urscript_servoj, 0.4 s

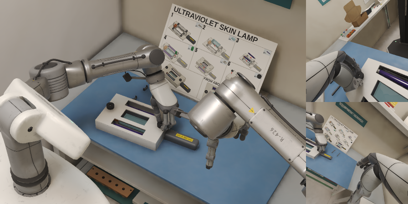R joints 73 64 -39 130 -109 102 -107, 488 -170 367, 0 0 -100, 100 0 0, 104, tips 9 -10 133, 25 112 135, 7 113 135, -11 113 131. L joints 60 34 -51 62 101 -80 -77, 701 150 71, 0 -1 -100, 29 96 -1, 16, tips 16 -35 133, 26 -69 135, 7 -65 134, -11 -47 60. Torso joints 816. Base. Camera -279 -514 1315, 58 42 -70, 60 -80 2
servoj([1.2740, 1.1237, -0.6847, 2.2663, -1.8979, 1.7760, -1.8588]) # right
rq_move(0) # right
set_thumb([0.009, -0.010, 0.133]) # right
set_index([0.025, 0.112, 0.135]) # right
set_middle([0.007, 0.113, 0.135]) # right
set_ring([-0.011, 0.113, 0.131]) # right
servoj([1.0492, 0.5848, -0.8844, 1.0889, 1.7633, -1.3998, -1.3380]) # left
rq_move(215) # left
set_thumb([0.016, -0.035, 0.133]) # left
set_index([0.026, -0.069, 0.135]) # left
set_middle([0.007, -0.065, 0.134]) # left
set_ring([-0.011, -0.047, 0.060]) # left
set_torso([0.816])
set_base([0.000, 0.000, 0.0000])

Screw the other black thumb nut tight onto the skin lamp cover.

servoj([1.2759, 1.1216, -0.6852, 2.2672, -1.8977, 1.7780, -1.8563]) # right
servoj([1.0582, 0.5677, -0.8783, 1.0567, 1.7638, -1.4413, -1.3951]) # left
rq_move(252) # left
set_thumb([0.017, -0.066, 0.120]) # left
set_index([0.022, -0.050, 0.128]) # left
set_middle([0.006, -0.053, 0.128]) # left
set_base([0.000, 0.000, 0.0013])
